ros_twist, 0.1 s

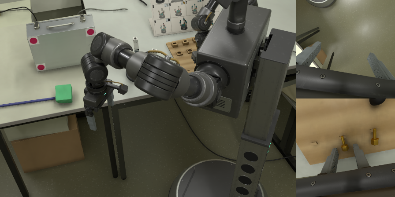R 276 -390 25, 0 0 -100, -75 -66 0, 36. L 359 455 483, 0 0 -100, 0 100 0, 110. Base. Camera -198 1213 1494, 31 -63 -71, -91 -42 -3

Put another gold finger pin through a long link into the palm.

right_twist: {linear: {x: 0.001, y: -0.001, z: -0.005}, angular: {x: 0.00, y: 0.00, z: 0.00}}
right_gripper: {position: 0.036}
left_twist: {linear: {x: 0.000, y: 0.000, z: 0.000}, angular: {x: 0.00, y: 0.00, z: 0.00}}
left_gripper: {position: 0.110}
cmd_vel: {linear: {x: 0.000, y: 0.000}, angular: {z: 0.00}}
